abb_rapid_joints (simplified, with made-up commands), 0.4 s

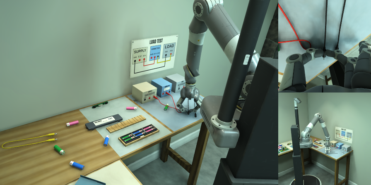R joints -43 43 -22 125 25 23 92, 438 129 21, -2 -11 -99, -21 -97 11, 4, tips 0 -15 158, 30 112 167, 0 12 160, -30 111 167. Torso joints 835. Base. Camera -712 508 753, 88 -5 -47, -2 -100 6
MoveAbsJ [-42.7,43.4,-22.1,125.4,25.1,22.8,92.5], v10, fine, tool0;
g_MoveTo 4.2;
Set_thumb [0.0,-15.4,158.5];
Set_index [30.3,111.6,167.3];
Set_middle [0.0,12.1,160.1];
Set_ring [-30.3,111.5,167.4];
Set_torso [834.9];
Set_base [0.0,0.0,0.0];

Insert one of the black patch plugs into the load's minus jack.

MoveAbsJ [-44.5,41.1,-24.3,126.0,23.3,25.3,92.8], v50, fine, tool0;
g_MoveTo 0.0;
Set_thumb [0.0,-10.5,155.4];
Set_index [30.3,98.7,174.7];
Set_middle [0.0,4.0,156.0];
Set_ring [-30.3,98.6,174.8];
Set_base [0.2,0.0,0.0];
